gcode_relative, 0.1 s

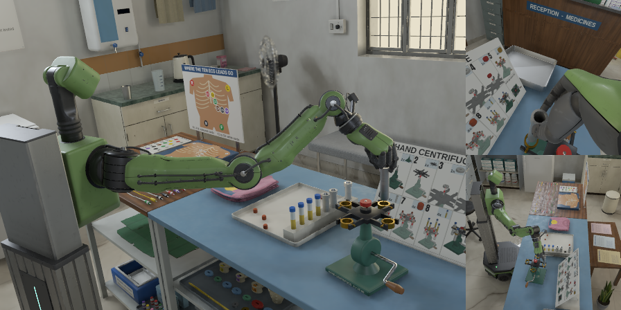R 442 -769 301, 34 -7 -94, -23 -97 -1, 13, tips 16 27 124, 15 65 125, 7 45 63, -10 43 56. Base. Camera -719 -1171 791, 74 58 -33, 58 -81 -10

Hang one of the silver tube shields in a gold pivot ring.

G91 G1 X0.3 Y0.7 Z-1.9 A0.2 B-0.3 C-0.8 S0.0
